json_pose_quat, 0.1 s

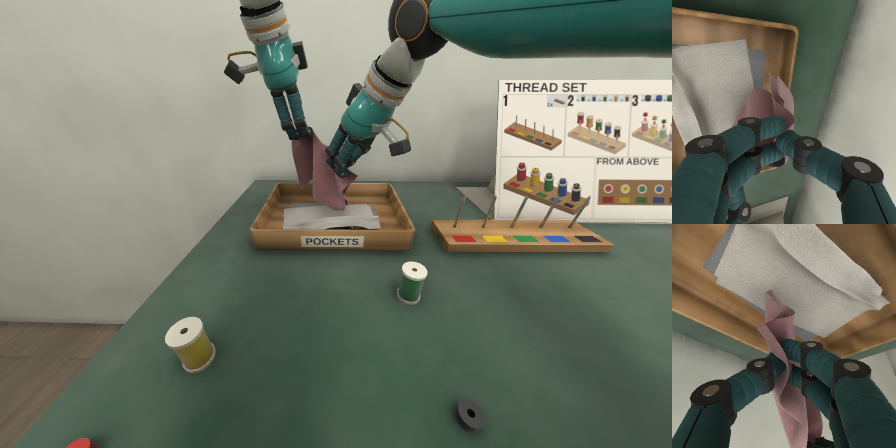R 622 16 124, 42 37 -83, -73 68 -7, 0, tips 0 -6 146, 12 3 147, -12 4 147. L 660 99 182, 41 -14 -90, 91 11 39, 0, tips 0 3 141, 12 -7 145, -12 -6 144. Base. Head 3 32. Camera 198 5 258, 85 5 -53, 5 -100 0
{"right": {"position": [0.622, 0.016, 0.124], "rotation": [0.282, -0.391, 0.872, 0.086], "gripper": 0.000, "thumb": [0.000, -0.006, 0.146], "index": [0.012, 0.003, 0.147], "middle": [-0.012, 0.004, 0.147]}, "left": {"position": [0.660, 0.099, 0.182], "rotation": [0.203, 0.660, 0.717, 0.088], "gripper": 0.000, "thumb": [0.000, 0.003, 0.141], "index": [0.012, -0.007, 0.145], "middle": [-0.012, -0.006, 0.144]}, "base": [0.000, 0.000, 0.000], "head": [0.054, 0.560]}

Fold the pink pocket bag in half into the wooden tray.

{"right": {"position": [0.626, 0.009, 0.132], "rotation": [0.272, -0.425, 0.861, 0.063], "thumb": [0.000, 0.021, 0.130], "index": [0.012, -0.018, 0.136], "middle": [-0.012, -0.018, 0.136]}, "left": {"position": [0.660, 0.099, 0.183], "rotation": [0.197, 0.662, 0.717, 0.095], "thumb": [0.000, -0.012, 0.133], "index": [0.012, 0.008, 0.137], "middle": [-0.012, 0.007, 0.138]}}
